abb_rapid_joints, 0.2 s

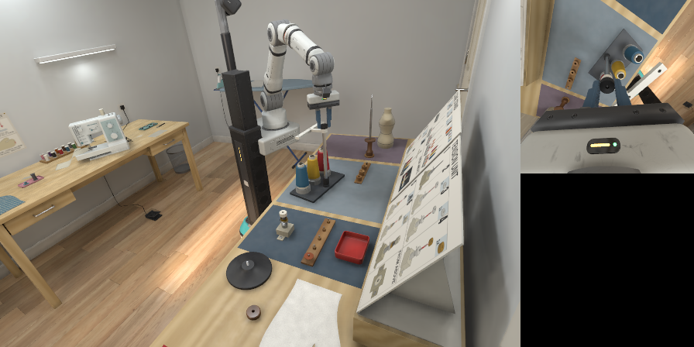R joints 107 28 84 0 69 -163, -107 -551 1097, 0 1 -100, -83 55 0, 26. Torso joints 514. Base. Camera -870 -1289 1493, 45 75 -48, 80 -58 -15
MoveAbsJ [106.8,27.6,84.0,-0.2,68.7,-163.3], vmax, fine, tool0;
g_MoveTo 26.5;
Set_torso [514.1];
Set_base [0.0,0.0,0.0];

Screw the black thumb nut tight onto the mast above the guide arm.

MoveAbsJ [106.8,27.6,83.9,-0.2,68.7,-160.0], vmax, fine, tool0;
g_MoveTo 0.2;
